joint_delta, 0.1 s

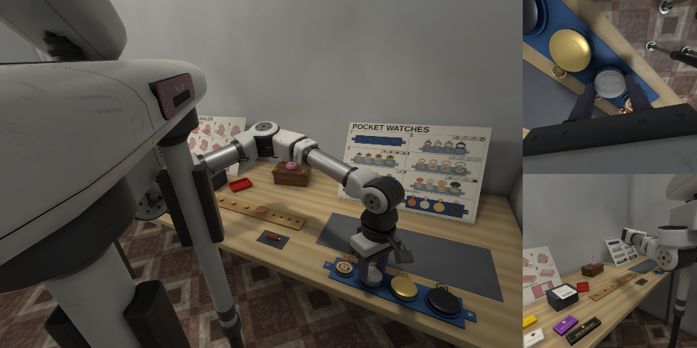R joints 58 99 99 92 81 80 11, 117 -537 36, 0 0 -100, -35 94 0, 48. Torso joints 584. Base. Camera -292 -298 548, 89 1 -45, -5 -99 -11

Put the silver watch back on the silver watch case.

R500499501500501499500515 B500500500
